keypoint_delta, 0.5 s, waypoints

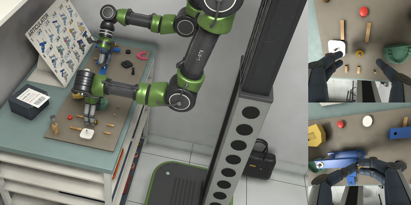R -156 992 1299, -3 100 -5, 20 5 98, 1, tips 0 -13 130, 12 5 131, -12 6 130. L -166 1019 1005, 0 100 0, 20 0 98, 78, tips 0 48 146, 12 -47 147, -12 -48 147. Base. Camera 1947, 5 68 73, 100 -8 0

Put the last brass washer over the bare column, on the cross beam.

R500505500500500505498500496t500503498i500498499m500498499 L500500500499500495501500504t500499499i500502500m500502500 B500500500
